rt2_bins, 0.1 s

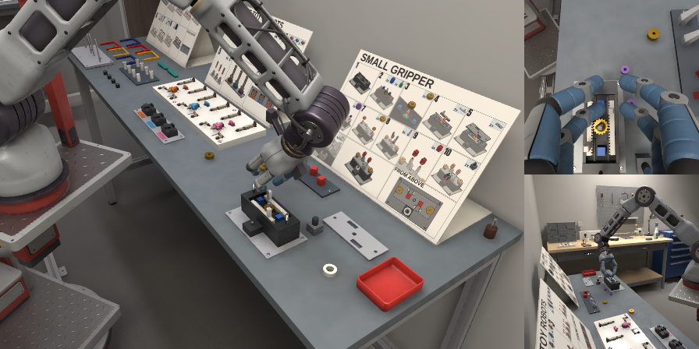R 728 217 102, -51 31 -80, 53 84 -1, 16, tips 18 -16 146, 18 16 147, -18 17 147, -18 -16 147. Camera 1029 -471 619, -34 75 -56, 91 41 0

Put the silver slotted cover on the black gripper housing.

0 133 128 131 125 125 128 212 128 125 128 128 131 128 128 130 128 128 125 128
